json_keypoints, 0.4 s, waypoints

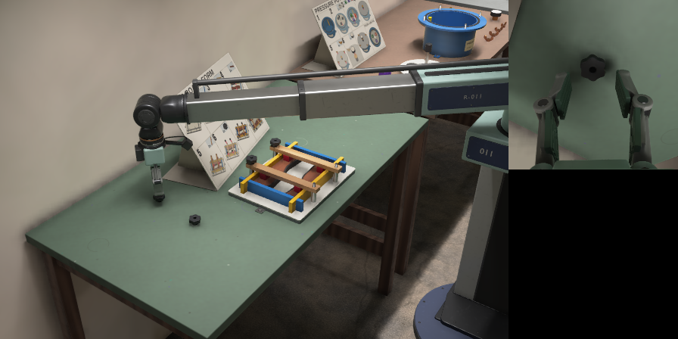R 639 -793 54, 0 0 -100, 65 76 0, 48. Base. Camera 1603 273 994, -67 -51 -54, -60 80 -1
{"arm": {"points": [639.0, -793.2, 173.9, 616.6, -818.4, 53.8, 660.8, -766.8, 53.9]}, "base": [0.0, 0.0, 0.000]}

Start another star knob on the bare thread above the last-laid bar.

{"arm": {"points": [638.8, -792.9, 139.2, 616.3, -818.4, 19.2, 660.6, -766.9, 19.2]}, "base": [0.1, 0.0, 0.000]}
